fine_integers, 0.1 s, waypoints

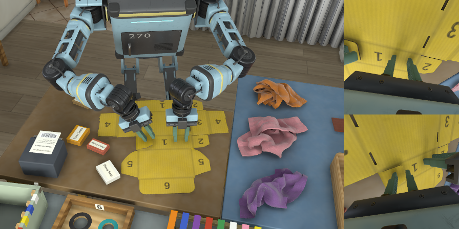R 590 -52 28, 8 45 -89, 6 89 45, 23. L 598 68 16, 14 -1 -99, 6 100 0, 30. Camera 1501 -100 1033, -71 10 -70, 12 99 2
58983,-5237,2752,1221,29955,7120,2275,59777,6765,1597,831,30023,-50,3002

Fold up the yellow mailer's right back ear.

58863,-6244,4752,1255,29971,7134,2283,59841,7247,2597,859,30051,-96,3007
